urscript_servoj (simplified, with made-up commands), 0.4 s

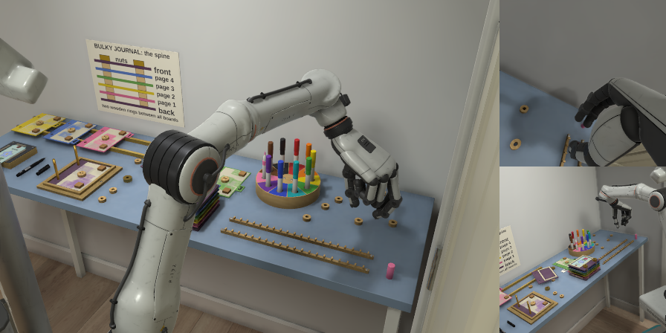R joints -10 16 80 -67 97 60, 660 -27 134, 0 0 -100, 26 -96 0, 38, tips 22 37 176, 33 96 178, 9 96 178, -14 57 94, -30 56 85. Torso joints 287. Base. Camera -168 -559 811, 56 65 -52, 75 -66 0
servoj([-0.1739, 0.2877, 1.4014, -1.1696, 1.6993, 1.0551])
rq_move(183)
set_thumb([0.022, 0.037, 0.176])
set_index([0.033, 0.096, 0.178])
set_middle([0.009, 0.096, 0.178])
set_ring([-0.014, 0.057, 0.094])
set_little([-0.030, 0.056, 0.085])
set_torso([0.287])
set_base([0.000, 0.000, 0.0000])

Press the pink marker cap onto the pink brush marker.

servoj([-0.0382, 0.3018, 1.4494, -1.1952, 1.7716, 1.1748])
set_middle([0.009, 0.097, 0.178])
